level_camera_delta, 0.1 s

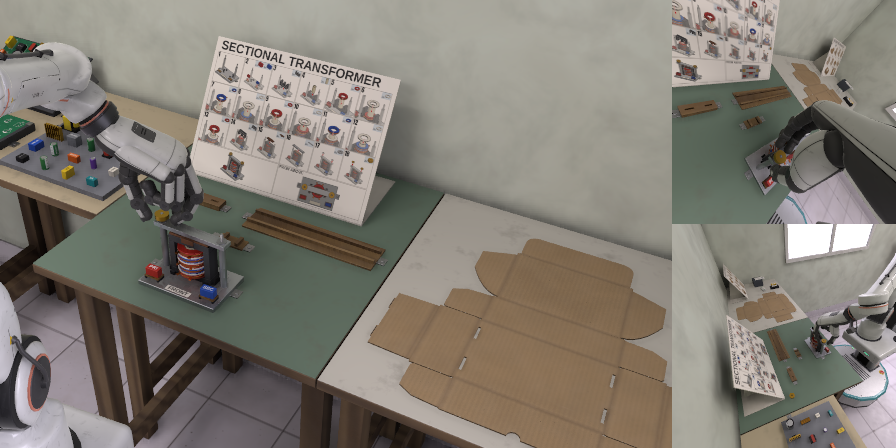R -265 769 1083, -1 100 -2, 100 1 5, 31, tips 21 40 177, 34 93 177, 9 93 178, -14 57 94, -30 56 84. Base. Camera 899, 3 58 81, 100 -5 0

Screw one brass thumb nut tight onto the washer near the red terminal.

R500499498502451500499t500500500i500500500r500500499l500501499 B500500500
